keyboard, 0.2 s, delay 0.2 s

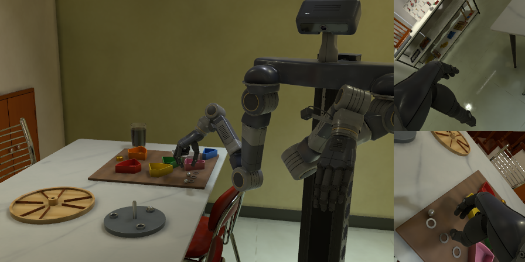R -34 551 1632, 0 100 0, -99 0 -13, 30, tips 15 24 124, 24 69 125, 6 69 125, -10 40 66, -21 39 60. L 306 384 919, 0 100 0, 52 0 85, 96, tips 15 12 123, 21 -106 124, 4 -106 125, -12 -107 122, -28 -104 102. Base. Camera 627, 0 25 97, 100 -1 0

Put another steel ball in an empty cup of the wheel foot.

R> d1 f5 w3 x1
